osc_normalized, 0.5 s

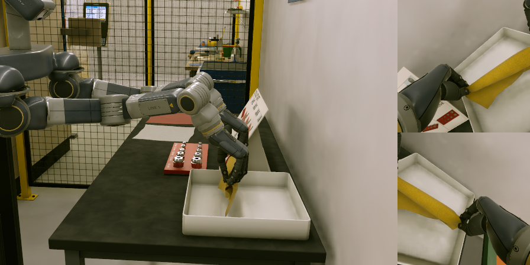R 658 -163 141, -6 1 -100, 100 -6 -6, 0, tips 14 37 125, 22 50 126, 7 53 126, -13 47 122, -28 49 110. L 674 41 144, 2 0 -100, -100 6 -2, 0, tips 15 -41 125, 21 -52 126, 3 -51 125, -12 -47 122, -28 -49 109. Base. Camera 624 -1196 554, -5 96 -27, 100 6 2

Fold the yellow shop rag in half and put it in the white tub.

[-0.153, -0.010, 0.169, -0.004, -0.029, 0.028, 1.00, 0.000, 0.000, 0.000, 0.000, 0.000, 0.000, 0.000, 0.000, 0.000, 0.000, 0.000, 0.000, 0.000, 0.000, 0.000, -0.186, -0.009, 0.157, 0.000, -0.013, 0.024, 1.00, 0.000, 0.000, 0.000, 0.000, 0.000, 0.000, 0.000, 0.000, 0.000, 0.000, 0.000, 0.000, 0.000, 0.000, 0.000, 0.000, 0.000, 0.000]
